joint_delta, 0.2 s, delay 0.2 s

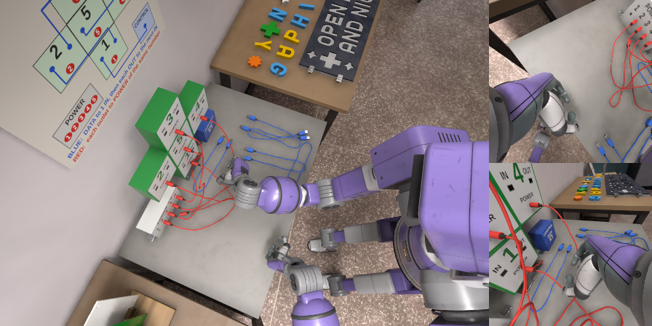R joints 45 2 -2 99 -41 -104 118, 531 -320 113, 56 -17 -81, -46 -88 -14, 12, tips 17 28 106, 17 67 108, 7 43 74, -10 40 66. L joints 75 32 -83 121 42 -70 146, 370 -70 91, -14 -80 -58, -56 -41 72, 12, tips 17 -28 107, 17 -66 108, 6 -44 74, -10 -40 66. Torso joints 442. Base. Camera 479 26 1094, -2 -36 -93, -100 8 -1

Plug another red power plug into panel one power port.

R495548427425451616670501t500500500i500500500m500500500r500501499 L501500501501501499500501t500501500i500500500m500500500r500500499 B500500500
